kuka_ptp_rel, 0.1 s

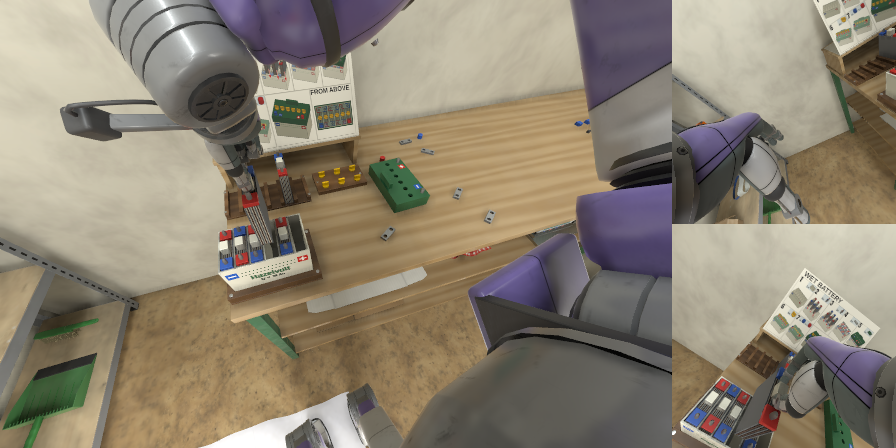R joints 146 24 -116 125 77 -75 112, 428 -34 1124, 1 0 -100, 98 -18 1, 6, tips 16 32 124, 17 62 125, 7 45 63, -10 43 56. L joints 3 54 49 134 69 -98 15, 331 398 1095, 0 0 -100, -100 0 0, 96, tips 15 12 123, 21 -106 124, 4 -106 125, -13 -107 122. Torso joints 488. Base. Head -27 53. Camera 121 -34 1371, 53 -28 -80, -46 -89 0

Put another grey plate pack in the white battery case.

R: PTP_REL {A1 -0.19, A2 -0.14, A3 -0.04, A4 0.27, A5 -0.29, A6 -0.08, A7 0.50}
R: GRIP(0.0)
